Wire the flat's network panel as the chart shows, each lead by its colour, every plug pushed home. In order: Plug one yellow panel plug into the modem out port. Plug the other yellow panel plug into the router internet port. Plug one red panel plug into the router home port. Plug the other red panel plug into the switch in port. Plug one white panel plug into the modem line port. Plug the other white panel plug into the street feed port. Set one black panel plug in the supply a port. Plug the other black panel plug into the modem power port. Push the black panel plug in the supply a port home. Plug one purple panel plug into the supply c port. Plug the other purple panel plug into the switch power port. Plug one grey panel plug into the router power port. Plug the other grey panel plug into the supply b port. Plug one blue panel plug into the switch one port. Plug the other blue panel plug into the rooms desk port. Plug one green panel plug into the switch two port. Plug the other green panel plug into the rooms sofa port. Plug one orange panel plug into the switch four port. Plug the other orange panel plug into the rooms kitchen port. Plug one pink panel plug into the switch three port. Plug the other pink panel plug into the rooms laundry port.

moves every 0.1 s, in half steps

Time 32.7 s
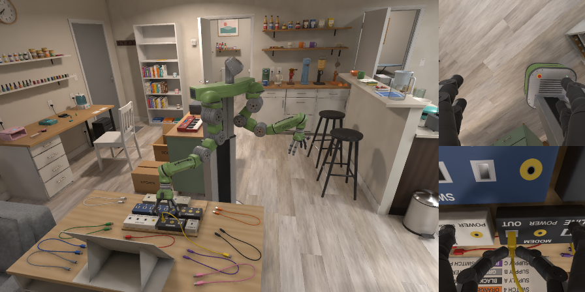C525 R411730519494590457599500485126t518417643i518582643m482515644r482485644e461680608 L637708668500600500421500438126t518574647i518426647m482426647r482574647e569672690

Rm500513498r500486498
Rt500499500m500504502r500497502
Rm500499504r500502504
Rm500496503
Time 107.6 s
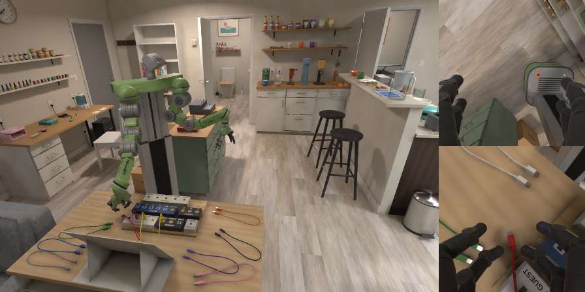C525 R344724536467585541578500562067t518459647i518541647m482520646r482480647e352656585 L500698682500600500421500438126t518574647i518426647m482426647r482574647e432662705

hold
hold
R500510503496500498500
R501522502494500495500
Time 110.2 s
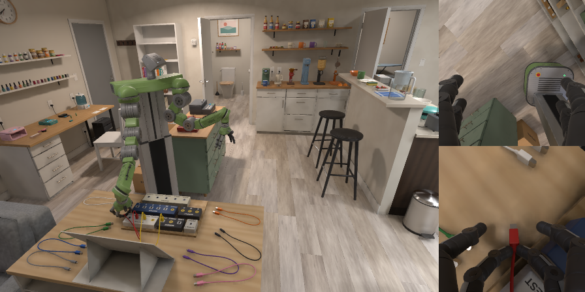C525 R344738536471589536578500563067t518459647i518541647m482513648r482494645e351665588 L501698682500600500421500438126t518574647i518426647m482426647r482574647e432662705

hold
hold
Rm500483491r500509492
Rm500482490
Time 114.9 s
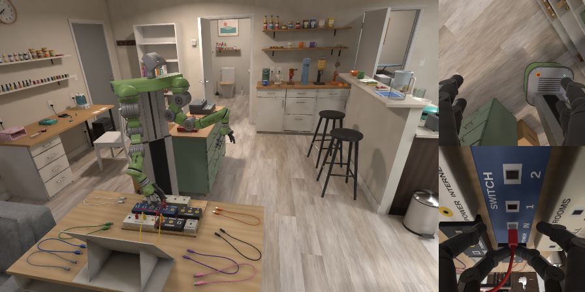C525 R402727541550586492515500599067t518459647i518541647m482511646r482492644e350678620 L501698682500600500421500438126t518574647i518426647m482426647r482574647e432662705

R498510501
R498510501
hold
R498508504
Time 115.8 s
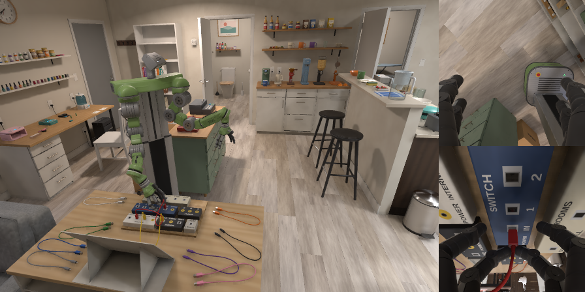C525 R402728541550586492515500599067t518459647i518541647m482511646r482492644e350678620 L501698682500600500421500438126t518574647i518426647m482426647r482574647e432662705

R498510501
R497514502
R497518502
R497520502
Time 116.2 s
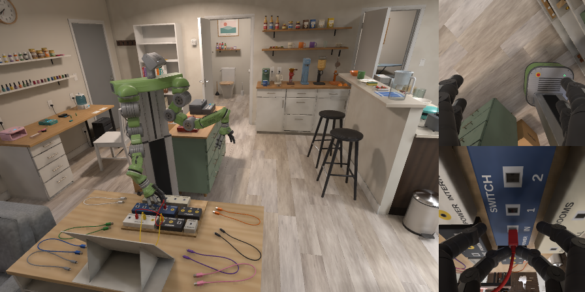C525 R402728540551586492515501599067t518459647i518541647m482511645r482492644e350678620 L501698682500600500421500438126t518574647i518426647m482426647r482574647e432662705

R497524502
R497526502
R497528502
R497526502
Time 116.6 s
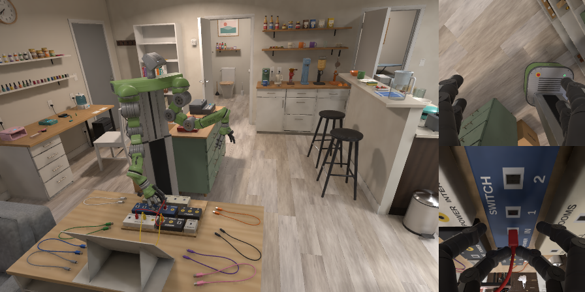C525 R403730540551586492515501599067t518459647i518541647m482512645r482492644e350679619 L501698682500600500421500438126t518574647i518426647m482426647r482574647e432662705

R495530503
hold
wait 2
R495522503
R493514505
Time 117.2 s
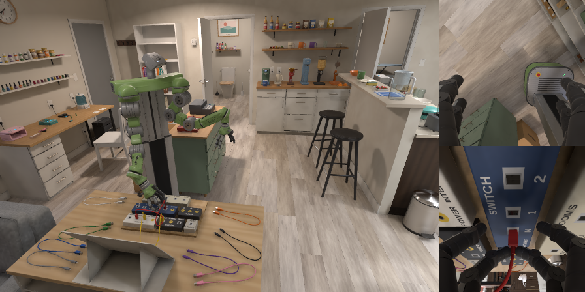C525 R403730540552585491515501599067t518459647i518541647m482511644r482492644e350679619 L501698683500600500421500438126t518574647i518426647m482426647r482574647e432662705

R494508502
R494502502
hold
R495502503
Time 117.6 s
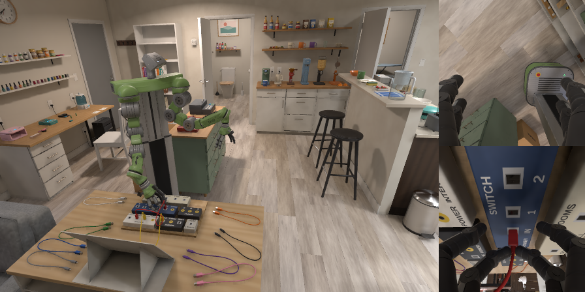C525 R403729540550586492515500599067t518459647i518541647m482511645r482492644e350679619 L501698682500600500421500438126t518574647i518426647m482426647r482574647e432662705

hold
hold
Rt500490500i500511500m500506500r500495499
Rt500484501i500515501m500513499r500486498
Rt500482500i500518500m500515499r500488497
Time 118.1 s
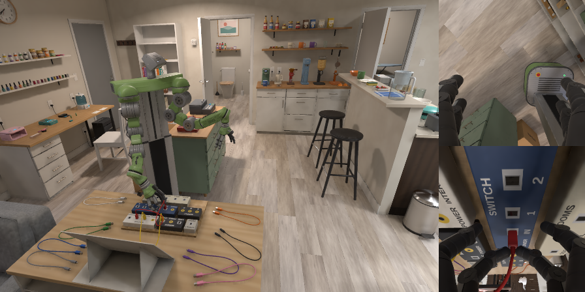C525 R402730541550586492515500599084t518450647i518550647m482515644r482488642e350679620 L501698682500600500421500438126t518574647i518426647m482426647r482574647e432662705

Rt500485499i500515499m500511500r500488500
Rt500486499i500514499m500500502r500497504
Rt500488499i500512499m500495503r500502505
Rt500489498i500511498m500494501
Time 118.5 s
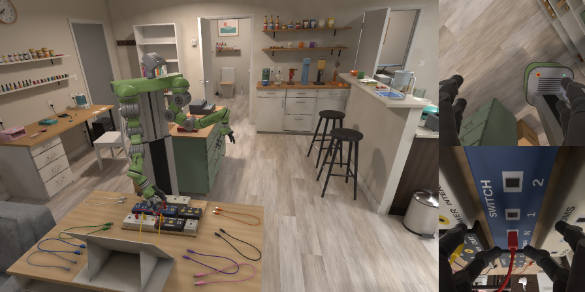C525 R402730541550586492515500599123t518430647i518569646m482522646r482478645e350679620 L501698682500600500421500438126t518574647i518426647m482426647r482574647e432661705

Rt500488496i500510497m500496500
Rt500490496i500510497
Ri500508497
Rt500497499i500505499
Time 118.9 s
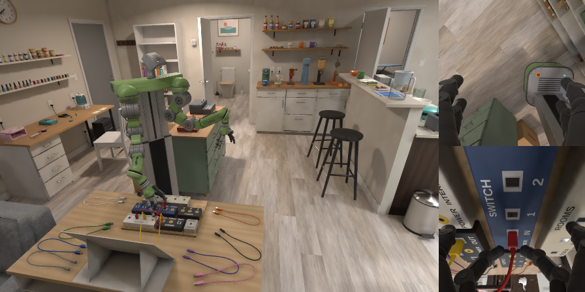C525 R402730541550587492515500599126t518417642i518581643m482519646r482481646e350679620 L501698682500600500421500438126t518574647i518426647m482426647r482574647e432662705

hold
R497496502
R490482503i500499500
R479466505t500501500
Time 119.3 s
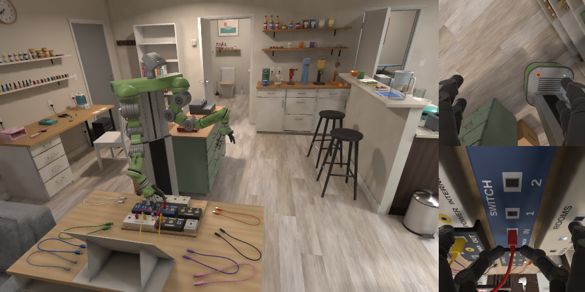C525 R401728541550586492515500599126t518416642i518582643m482519646r482482646e350678620 L501698682500600500421500438126t518574647i518426647m482426647r482574647e432662705

R467444506
R457426509
R445404510
R441392508502502499500
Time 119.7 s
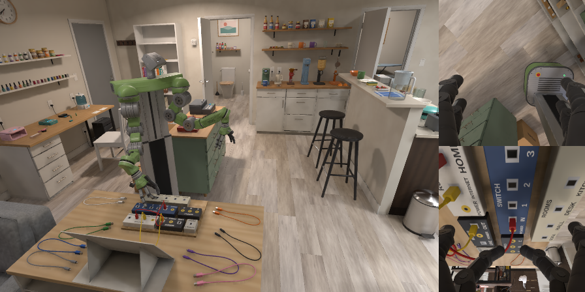C525 R392711542550586492515501599126t518417642i518582643m482519646r482482646e347675622 L501698682500600500421500438126t518574647i518426647m482426647r482574647e432662705

R458392496501520492500
R480400480500542483500
R497408468502556472500
R506412461504562465500
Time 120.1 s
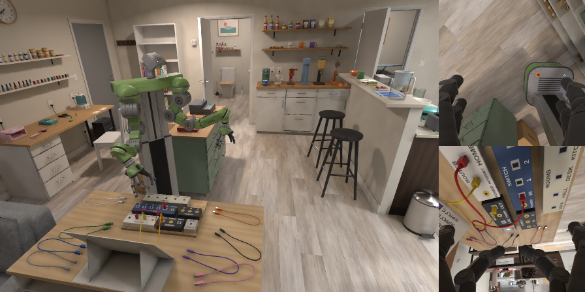C525 R388691537557579476544495590126t518417642i518582643m482519646r482482646e345670623 L501698682500600500421500438126t518574647i518426647m482426647r482574647e432662705

R507416458509562457500
R504420458509558451500
R495430462516552447500
R483440470522548445500
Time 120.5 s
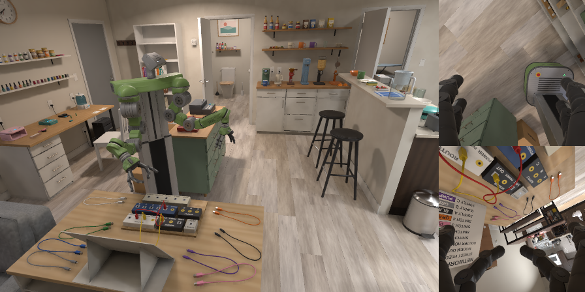C525 R389675528567561458569467564126t518417642i518582643m482519646r482482646e344669624 L501698682500600500421500438126t518574647i518426647m482426647r482574647e432662705

R467456484531540443500
R454468501535534443500
R437486518542530445500
R423502533549526448500
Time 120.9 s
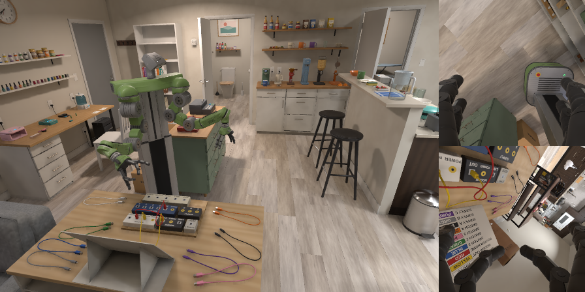C525 R379670529577545455561428532126t518417642i518582643m482519646r482482646e340668628 L501698682500600500421500438126t518574647i518426647m482426647r482574647e432662705

R412520548555520453500
R404532559560516457500
R399544565564516462500e483504517
R398552568563514467500
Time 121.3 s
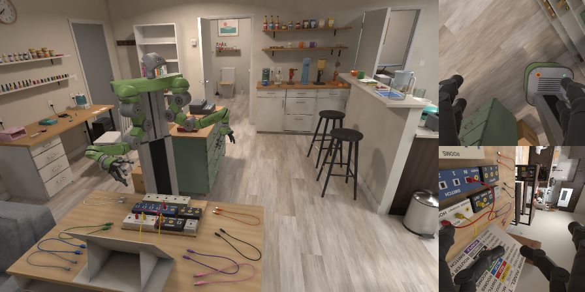C525 R359677540584539462537408489126t518417642i518582643m482519646r482482646e337668633 L501698682500600500421500438126t518574647i518426647m482426647r482574647e432662705

R401560571563512472500e479502505
R404562571566512475500
R406568568568512478500
R409574565569512483500
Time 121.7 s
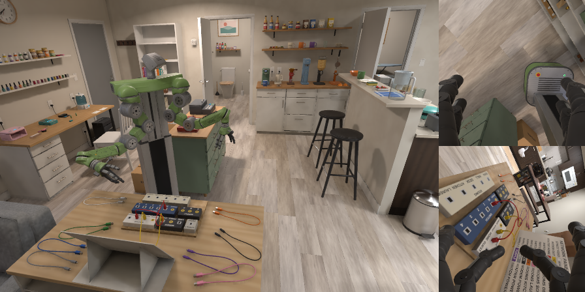C525 R340689554588538471518418445126t518417642i518582643m482519646r482482646e332666634 L501698682500600500421500438126t518574647i518426647m482426647r482574647e432662705

R412580563571512486500
R417584562572514488500
R422588556573516492500
R432588549574516496500
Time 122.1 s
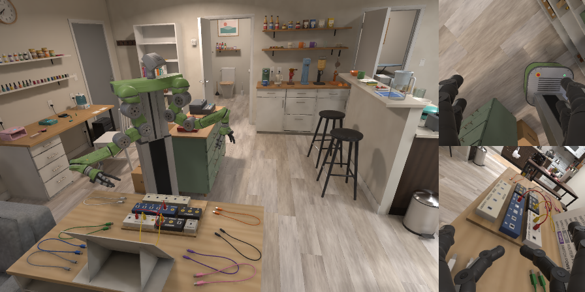C525 R323707566589542482503455411126t518417642i518582643m482519646r482482646e323661629 L500698682500600500421500438126t518574647i518426647m482426647r482574647e432662705

R446584538570516499500
R459576529563516502500
R471566518550514504500
R481556511536510506500e485530486
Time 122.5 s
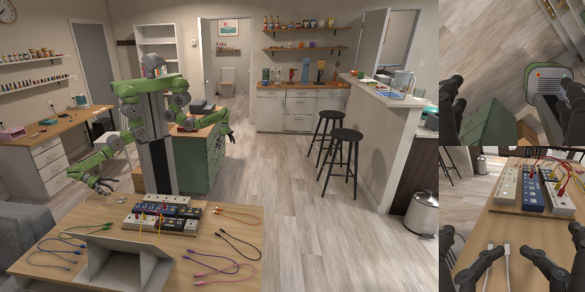C525 R315722571587548491493494400126t518417642i518582643m482519646r482482646e315662624 L500698682500600500421500438126t518574647i518426647m482426647r482574647e432662705

R490546507521504505500
R496536505
R500518503
R500506503
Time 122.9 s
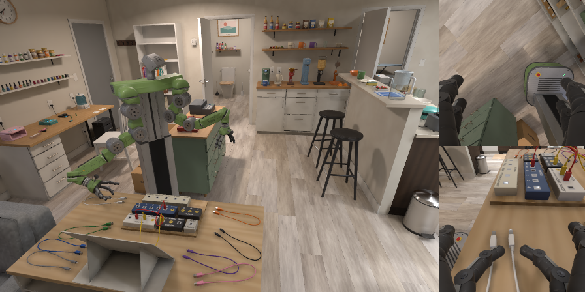C525 R314728571587550493492500400126t518417642i518582643m482519646r482482646e313667622 L500698682500600500421500438126t518574647i518426647m482426647r482574647e432662705

hold
hold
R510508500500498500500
R520522500500496500500
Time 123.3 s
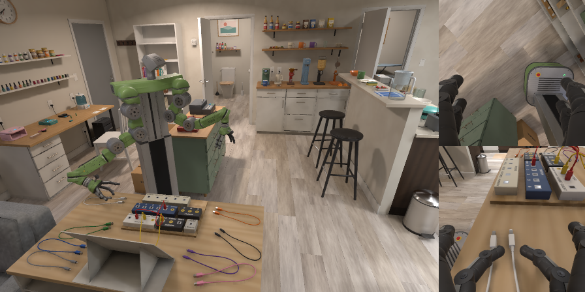C525 R315730572586550494493500400126t518417642i518582643m482519646r482482646e314667622 L500698682500600500421500438126t518574647i518426647m482426647r482574647e432662705

R532534499500492500500
R536542499500490500500
R527542500
R511538502498498501500
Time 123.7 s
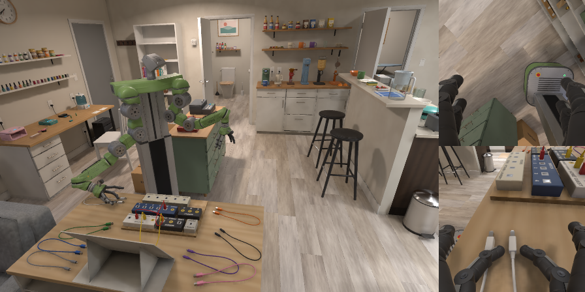C525 R321738571587550498498501400126t518417642i518582643m482519646r482482646e316673621 L500698682500600500421500438126t518574647i518426647m482426647r482574647e432662705

R501530502
R498520501
R500512503500500500500
hold
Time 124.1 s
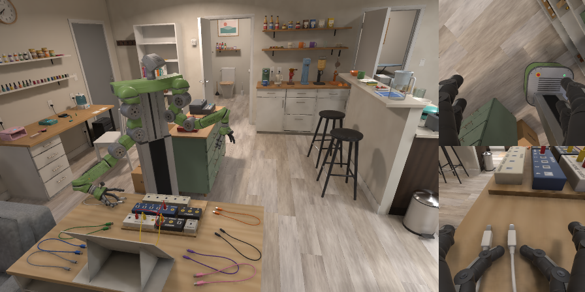C525 R321742571587550498498500400126t518417642i518582643m482519646r482481646e315676621 L500698682500600500421500438126t518574647i518426647m482426647r482574647e432662705

Rm500499501r500501500
Rr500502501
Rm500491501r500510501
Rm500482497r500518497
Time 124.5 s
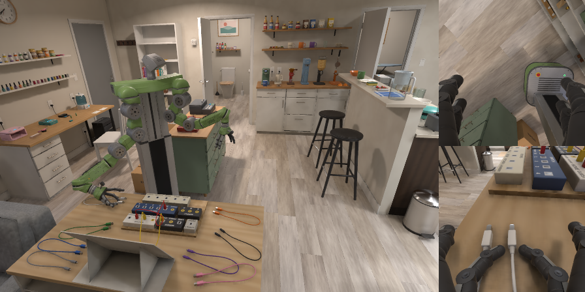C525 R321741571587550498498500400126t518417642i518582643m482514647r482483648e315675621 L500698682500600500421500438126t518574647i518426647m482426647r482574647e432662705

Rm500481496r500519496
Rm500486495r500517495
Rm500486493
Rm500483490
